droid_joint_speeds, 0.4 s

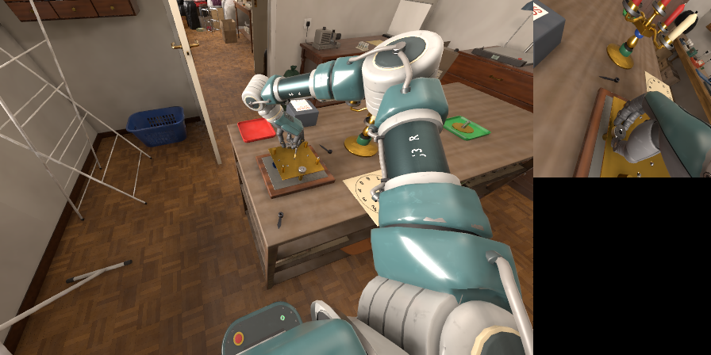R joints 112 32 -129 79 -86 100 -34, 580 -280 930, -1 0 -100, -31 -95 1, 17, tips 14 30 124, 24 62 125, 6 62 125, -10 41 58, -21 40 53. Torso joints 637. Base. Head -20 50. Camera 127 -29 1354, 60 -22 -77, -34 -94 0

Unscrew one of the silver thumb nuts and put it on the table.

[0.09, 0.55, 0.17, 0.82, -0.96, -0.57, -1.21, 0.98, 0.000, 0.000, 0.000, 0.000, 0.000, 0.000, 0.000, 0.000, 0.000, -0.002, 0.002, -0.002, -0.001, 0.003, -0.003, -0.001, 0.000, 0.000, 0.000, 0.00, 0.00]
